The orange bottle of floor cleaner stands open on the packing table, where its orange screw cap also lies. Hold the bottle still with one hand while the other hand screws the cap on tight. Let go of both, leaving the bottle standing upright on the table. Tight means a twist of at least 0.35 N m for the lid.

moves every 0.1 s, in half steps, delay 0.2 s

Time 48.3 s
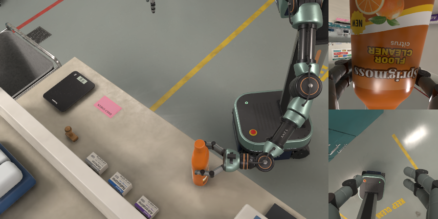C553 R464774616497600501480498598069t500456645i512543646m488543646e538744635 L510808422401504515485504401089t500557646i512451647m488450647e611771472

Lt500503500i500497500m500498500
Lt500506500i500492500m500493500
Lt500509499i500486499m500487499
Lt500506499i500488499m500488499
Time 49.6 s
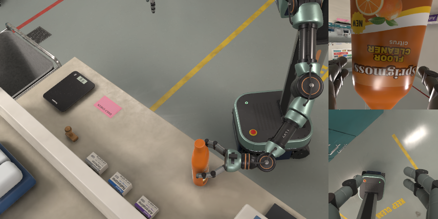C553 R464774616497600501480498598069t500456645i512543646m488543646e538744635 L512808422401504515485504401126t500572646i512428647m488429646e614770471

L577480492
L562480496
L545484497
L526488501
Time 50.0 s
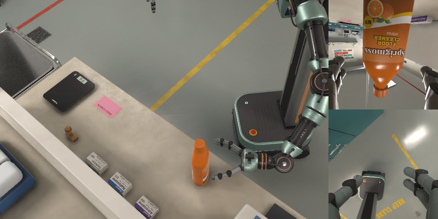C553 R465774616497600501480498598069t500456645i512543646m488543646e538744635 L528805420401504515485504401126t500575646i512426647m488426646e626761466

L513492502
hold
hold
hold
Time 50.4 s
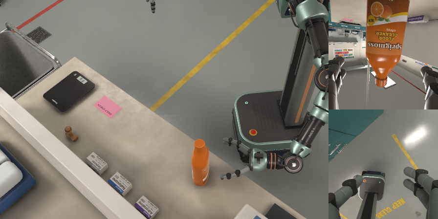C553 R464774617497600501480498598069t500456645i512543646m488543646e538744635 L533804419401504515485504401126t500575646i512426647m488426646e628755464

hold
hold
L501496506
L502498508
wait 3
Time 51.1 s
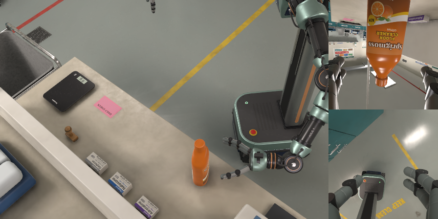C553 R464774616497600501480498598069t500456645i512543646m488543646e538744635 L533804419401504515485504401126t500575646i512426647m488426646e629755464

hold
hold
hold
hold
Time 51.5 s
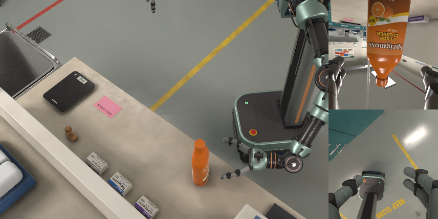C553 R464774616497600501480498598069t500456645i512543646m488543646e538744635 L533804419401504515485504401126t500575646i512426647m488426646e629755464

hold
hold
hold
hold
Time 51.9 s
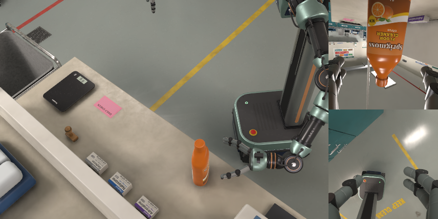C553 R464774616497600501480498598069t500456645i512543646m488543646e538744635 L534804419401504515485504401126t500575646i512426647m488426646e629755464

done
